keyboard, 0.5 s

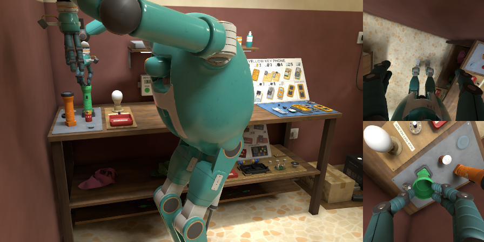R -496 316 1540, -2 100 0, -28 0 -96, 31, tips 0 -25 145, 12 23 146, -12 24 146. L -332 132 922, 0 100 0, -48 0 88, 126, tips 0 75 145, 12 -74 147, -12 -74 147. Base. Camera 1221, 1 32 95, 100 -2 0

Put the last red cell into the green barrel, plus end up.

R> d8 r20 s26 q11 z14 thumb 0 -7 0 index 0 6 0 middle 0 6 0
